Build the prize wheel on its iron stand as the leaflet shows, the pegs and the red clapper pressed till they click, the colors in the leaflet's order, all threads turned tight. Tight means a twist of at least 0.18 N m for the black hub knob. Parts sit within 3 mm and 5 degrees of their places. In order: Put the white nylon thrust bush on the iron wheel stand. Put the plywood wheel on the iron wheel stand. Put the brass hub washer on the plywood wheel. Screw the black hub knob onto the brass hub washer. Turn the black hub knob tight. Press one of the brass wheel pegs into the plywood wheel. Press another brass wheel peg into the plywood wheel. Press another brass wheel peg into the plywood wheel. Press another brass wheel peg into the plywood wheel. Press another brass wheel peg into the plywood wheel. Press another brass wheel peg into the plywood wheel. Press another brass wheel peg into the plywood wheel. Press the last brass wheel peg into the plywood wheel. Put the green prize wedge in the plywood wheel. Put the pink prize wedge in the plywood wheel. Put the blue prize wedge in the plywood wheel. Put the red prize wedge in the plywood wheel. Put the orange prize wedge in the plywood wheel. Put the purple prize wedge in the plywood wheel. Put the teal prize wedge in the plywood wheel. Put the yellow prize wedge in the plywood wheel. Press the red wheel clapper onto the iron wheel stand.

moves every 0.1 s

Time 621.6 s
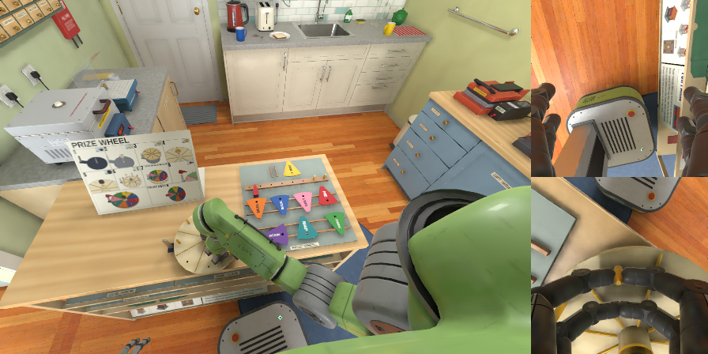C551 R471682311500600500430500429003t518490630i518509630m482506629r482494629e540632272 L398735231500600500496500600126t518574647i518426647m482426647r482574647e478650230 E480552

Rt500503499i500495498m500496498r500504498
Rt500499499i500500499m500501500r500499500
R502500500t500499499i500501499
Rt500498499i500502499m500502500r500498500
Rt500498500i500502500m500502500r500498500
Rt500494500i500506500m500507500r500493500
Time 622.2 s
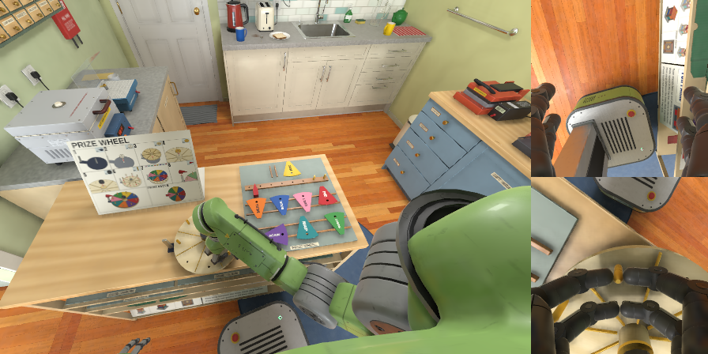C551 R471682311500600500430500429008t518487630i518511630m482508630r482492630e540632272 L398735231500600500496500600126t518574647i518426647m482426647r482574647e477650230 E480552

Ri500506500m500508500r500492500
Rt500497500m500508501r500493501
hold
Rr500498501
hold
Rr500499500
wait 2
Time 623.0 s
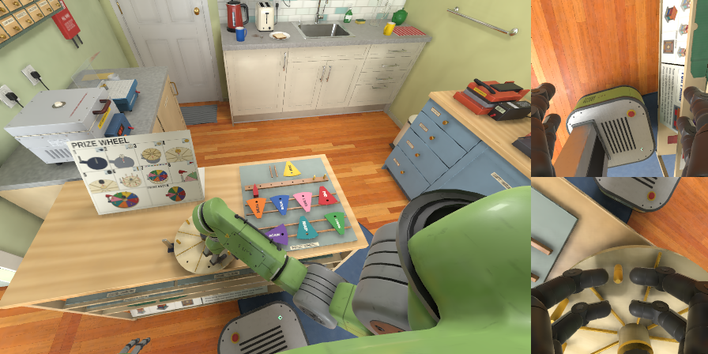C551 R471682311500600500430500429018t518483630i518517630m482517630r482483631e540632272 L398735231500600500496500600126t518574647i518426647m482426647r482574647e477650230 E480552

R502491500
R504480502
R514473513
R526474524
R535481533
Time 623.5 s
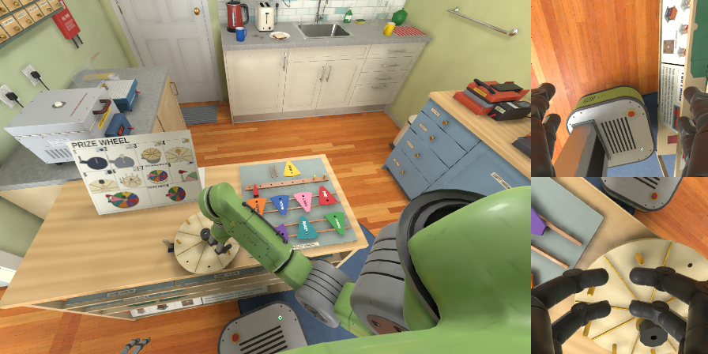C551 R477670318499600500430499428018t518483630i518517630m482517630r482483630e542627272 L398735231500600500496500600126t518574647i518426647m482426647r482574647e478650230 E480552

R540490538500502500500
R542498540500503499500
R542501540500504499500
R542501540500504499500
R542501541500504499500e495492516
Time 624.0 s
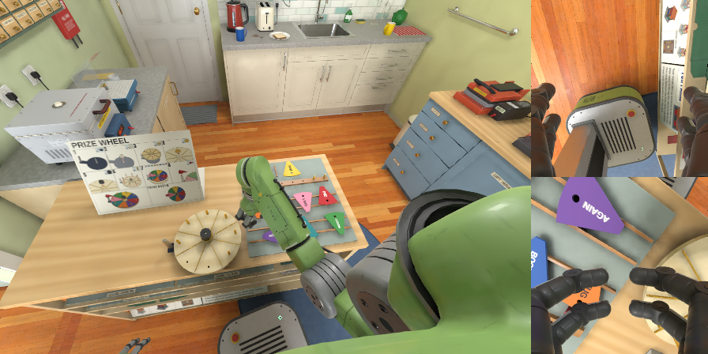C551 R498668338499600500426499433018t518483630i518517630m482517630r482483630e544625276 L398735231500600500496500600126t518574647i518426647m482426647r482574647e477650230 E480552

R542502541500504499500e495491518
R542502541501504499500e496493520
R542502541501504499500e496495522
R542501541501504499500e497494524
R541501540500504499500e498493525
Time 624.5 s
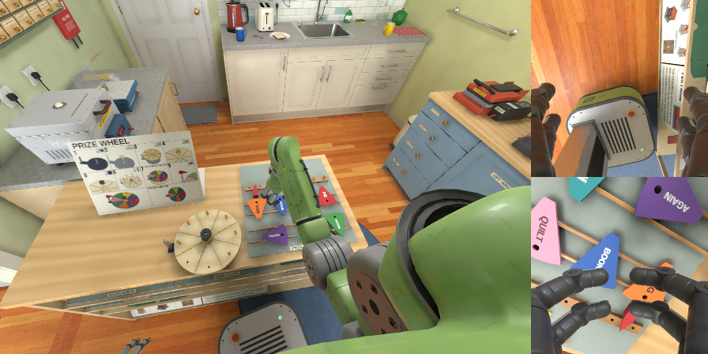C551 R519669358499600499421499438018t518483630i518517630m482517630r482483630e545623287 L398736231500600500496500600126t518574647i518426647m482426647r482574647e477650230 E480552

R541501540500504500500e499493527
R541502541501504500500e500492527
R541502541501504499500
R541501540501505499500
R541501540501504499500
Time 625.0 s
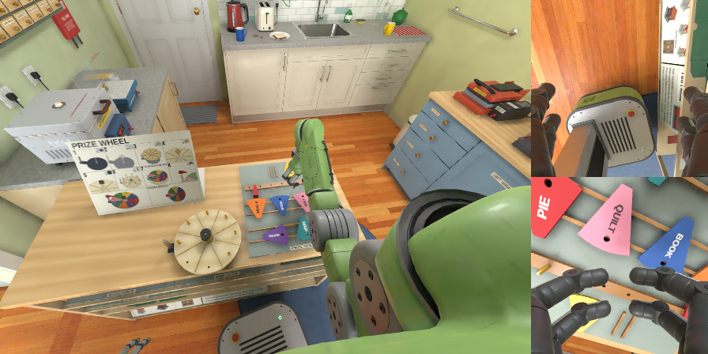C551 R537669377499600499417499444018t518483630i518517630m482517630r482483630e549619303 L398736230500600500496500600126t518574647i518426647m482426647r482574647e477650230 E480552

R541503541501503499500
R540505541501503500500
R537512539
R533520534
R522524523
